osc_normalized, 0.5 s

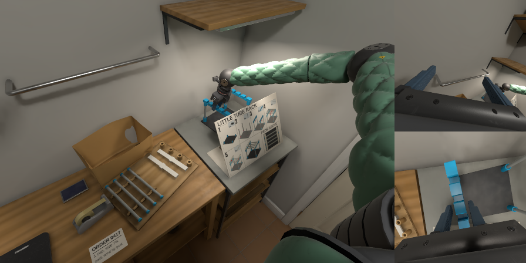R 868 -442 175, 25 9 -96, 35 -94 1, 37. L 620 331 680, 91 -40 -7, -39 -92 6, 110. Base. Head -22 45. Camera 137 -30 811, 65 -26 -71, -37 -93 0

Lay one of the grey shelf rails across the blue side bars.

[-0.011, 0.041, 0.184, 0.000, 0.000, 0.000, 0.32, 0.002, 0.000, -0.001, 0.000, 0.000, 0.000, -1.00, 0.000, 0.000, 0.000, 0.000, 0.000]
